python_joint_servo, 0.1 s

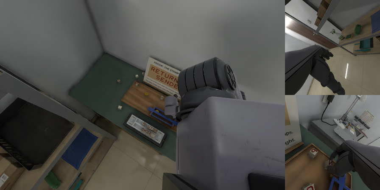R joints -48 13 100 24 -89 -163, -84 -335 819, -5 0 -100, -95 32 5, 5, tips 14 33 124, 22 62 126, 5 44 73, -11 40 65, -27 38 58. L joints -34 4 123 146 57 -149, 276 281 933, -1 34 -94, -92 -37 -12, 96, tips 15 12 123, 26 -105 124, 5 -106 125, -16 -106 122, -40 -102 103. Torso joints 661. Base. Head -83 66. Camera 167 -59 1751, 5 -40 -91, -99 -12 0
right.servo_j([-0.835, 0.224, 1.740, 0.419, -1.562, -2.841])
right.gripper.move(0.005)
right.move_thumb(0.014, 0.033, 0.124)
right.move_index(0.022, 0.062, 0.126)
right.move_middle(0.005, 0.044, 0.073)
right.move_ring(-0.011, 0.040, 0.065)
right.move_little(-0.027, 0.038, 0.058)
left.servo_j([-0.602, 0.078, 2.152, 2.547, 0.999, -2.602])
left.gripper.move(0.096)
left.move_thumb(0.015, 0.012, 0.123)
left.move_index(0.026, -0.105, 0.124)
left.move_middle(0.005, -0.106, 0.125)
left.move_ring(-0.016, -0.106, 0.122)
left.move_little(-0.040, -0.102, 0.103)
torso.move(0.661)
base.move(0.000, 0.000, 0.000)
head.move(-1.449, 1.151)

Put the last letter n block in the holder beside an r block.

right.servo_j([-0.864, 0.239, 1.797, 0.436, -1.584, -2.817])
right.gripper.move(0.000)
right.move_thumb(0.016, 0.046, 0.120)
right.move_index(0.021, 0.048, 0.121)
right.move_middle(0.005, 0.044, 0.070)
right.move_ring(-0.011, 0.040, 0.062)
right.move_little(-0.027, 0.038, 0.056)
